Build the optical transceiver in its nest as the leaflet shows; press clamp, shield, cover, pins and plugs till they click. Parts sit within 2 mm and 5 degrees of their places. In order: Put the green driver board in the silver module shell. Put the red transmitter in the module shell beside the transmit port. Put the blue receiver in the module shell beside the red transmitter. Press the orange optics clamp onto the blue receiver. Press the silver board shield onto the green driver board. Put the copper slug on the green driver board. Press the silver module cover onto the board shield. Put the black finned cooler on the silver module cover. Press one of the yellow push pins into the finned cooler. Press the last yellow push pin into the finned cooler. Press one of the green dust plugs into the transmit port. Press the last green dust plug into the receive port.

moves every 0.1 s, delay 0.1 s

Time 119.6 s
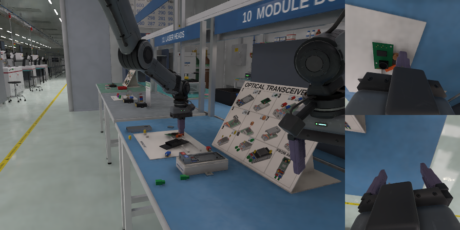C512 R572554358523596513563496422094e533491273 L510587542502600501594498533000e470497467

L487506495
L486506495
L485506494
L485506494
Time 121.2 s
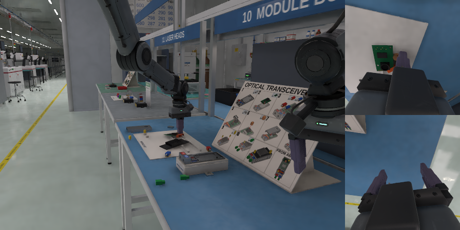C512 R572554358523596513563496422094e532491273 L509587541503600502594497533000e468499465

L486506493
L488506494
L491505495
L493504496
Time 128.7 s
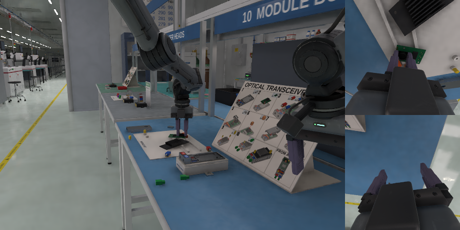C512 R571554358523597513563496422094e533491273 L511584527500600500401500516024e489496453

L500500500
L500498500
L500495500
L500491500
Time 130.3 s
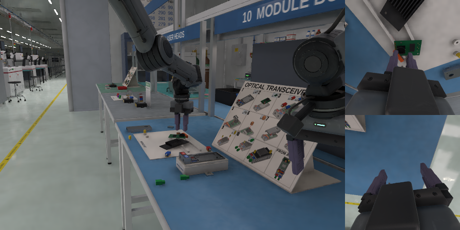C512 R571554357523597513563496422094e533491273 L510579530500600500412500548026e484498454

L497500506500538500500
L499499507500539499500
L498500507500539499500
L498500506500538500500
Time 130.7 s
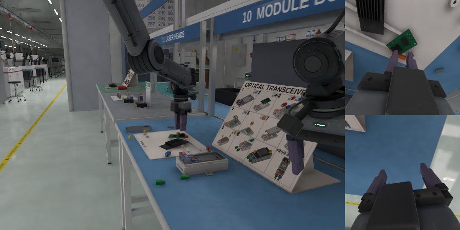C512 R571554357523597513563496422094e533491273 L509579532500600500447500585026e479500455

L498501506500538500500
L498500506500538499500
L498500506500538499500
L497500506500538500500
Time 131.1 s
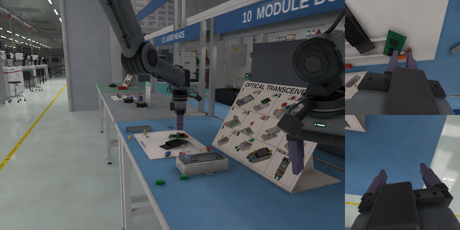C512 R571554358523597513563496422094e533491273 L508579535500600500511500599026e473501457

L498500507500538500500
L498500507500537500500
L497500507500535500500
L498501506499532499500
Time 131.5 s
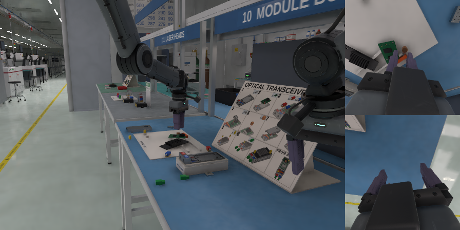C512 R571554358523597513563496422094e533491273 L507579538499600500558500581026e470501459

L498503506499526499500
L499505505500518500500
L499506503500510500500
L499506501
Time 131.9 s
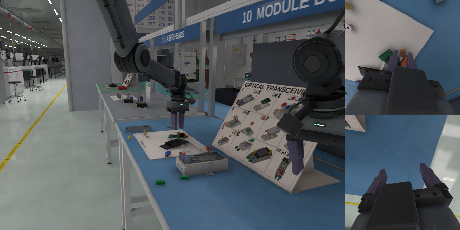C512 R571554358523597513563496422094e533491273 L506581540499600500587501550026e468500463

L500504501
hold
hold
hold
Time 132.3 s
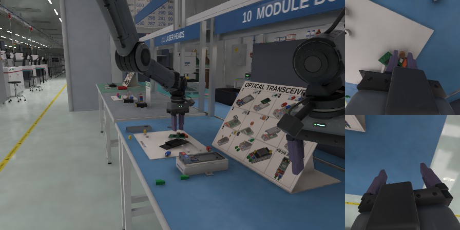C512 R571554357523597513563496422094e533491273 L506582541500600500587500549026e469499463

hold
L500502499
L500504500
L500507500
L500508500
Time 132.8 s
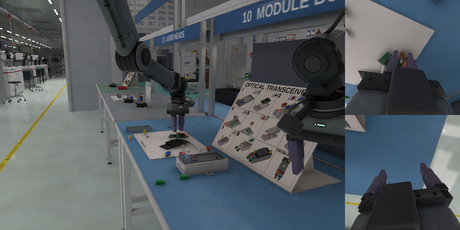C512 R571554357523597513563496422094e533491273 L506584541500600500587501549026e469499464

L501506500
L500504500
hold
hold
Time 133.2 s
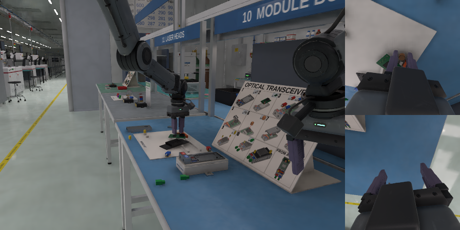C512 R571554357523597513563496422094e533491273 L506586541500600500587500549026e469498465

L500500500501500500474
hold
hold
hold
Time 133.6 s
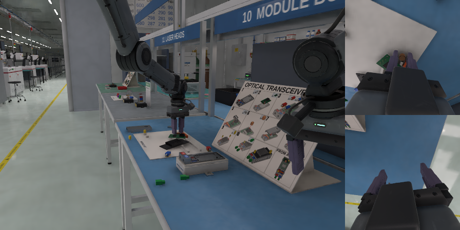C512 R571554357523597513563496422094e533491273 L506586541500600501587500549017e469499464

hold
hold
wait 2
L500497500
L500493500
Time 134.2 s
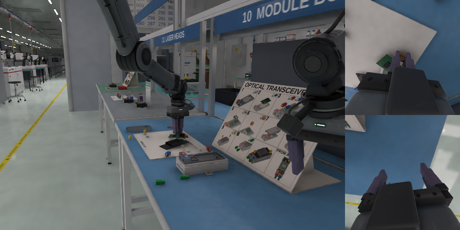C512 R571554357523597513563496422094e533491273 L506586541500600501587500549016e469499464

L500488500
L501484498
L503487490
L506493481
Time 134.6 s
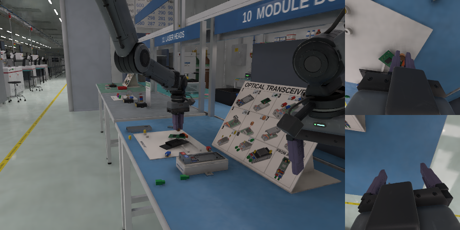C512 R571554358523597513563496422094e533491273 L507580539500600501587500549016e468501460

L507498478
L507500480
L505500484
L503502487
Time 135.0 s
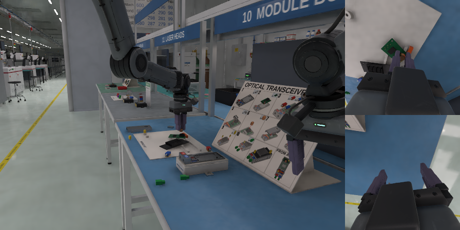C512 R571554358523597513563496422094e533491273 L510579530500600501587500549016e466504453

L502503493
L501503497
L501502500
hold
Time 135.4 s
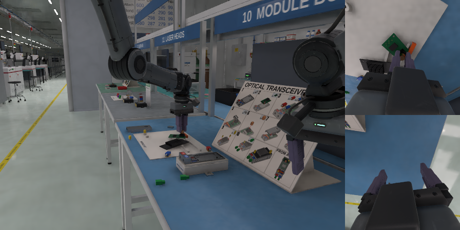C512 R571554358523597513563496422094e533491273 L510580528500600501587500549016e466505452

L500500500
hold
hold
L500501500499500499500
L500502500
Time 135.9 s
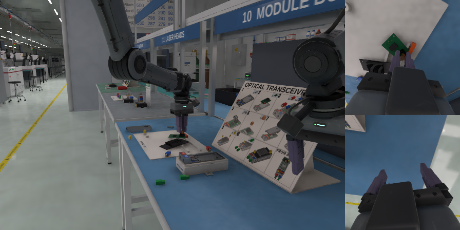C512 R571554357523597513563496422094e533491273 L510580528500600500587500549016e466505452

L500504501
L500505501
L500503501
L500502500
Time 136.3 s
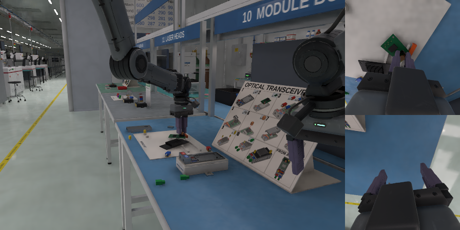C512 R571554357523597513563496422094e533491273 L510582529500600500587500549016e467505452

hold
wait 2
L500500500500500500520
Le497500502
hold
